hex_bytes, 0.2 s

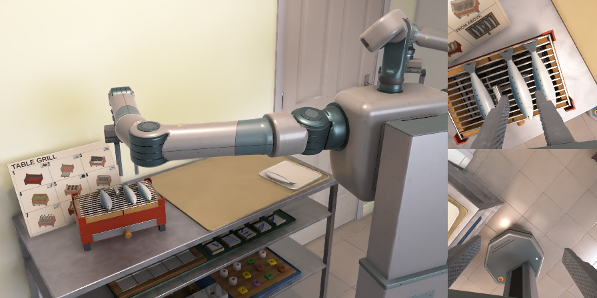R 661 504 1598, 0 100 0, 93 0 -36, 128. L -333 654 1323, -1 100 0, 97 1 25, 41. Base. Camera 873, 0 40 92, 100 1 0

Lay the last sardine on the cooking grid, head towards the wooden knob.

8068018038008008000008E0A2D8727F8802AA5AE1800800800
